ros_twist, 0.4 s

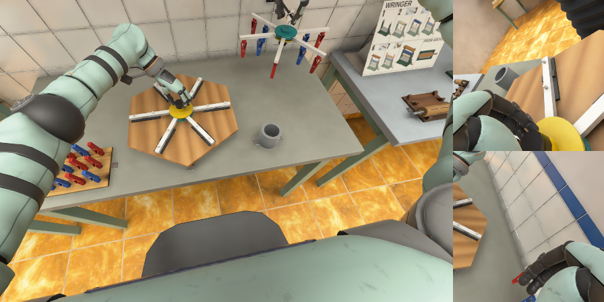R 580 -266 352, 0 0 -100, 82 57 0, 26, tips 13 20 105, 18 59 105, 3 59 105. L 561 54 123, 0 0 -100, 48 88 0, 25, tips 14 -21 104, 18 -59 105, 3 -59 105. Base. Camera 108 -15 587, 46 -10 -88, -19 -98 2

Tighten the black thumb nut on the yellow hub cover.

right_twist: {linear: {x: 0.000, y: -0.001, z: 0.000}, angular: {x: 0.00, y: 0.00, z: 0.00}}
right_gripper: {position: 0.026}
right_thumb: {thumb_x: 0.000, thumb_y: 0.000, thumb_z: 0.000}
right_index: {index_x: 0.000, index_y: 0.000, index_z: 0.000}
right_middle: {middle_x: 0.000, middle_y: 0.000, middle_z: 0.000}
left_twist: {linear: {x: 0.001, y: 0.000, z: -0.002}, angular: {x: 0.00, y: 0.00, z: 0.18}}
left_gripper: {position: 0.031}
left_thumb: {thumb_x: 0.004, thumb_y: 0.019, thumb_z: 0.003}
left_index: {index_x: 0.001, index_y: -0.019, index_z: 0.002}
left_middle: {middle_x: 0.000, middle_y: -0.013, middle_z: 0.002}
cmd_vel: {linear: {x: 0.000, y: 0.000}, angular: {z: 0.000}}
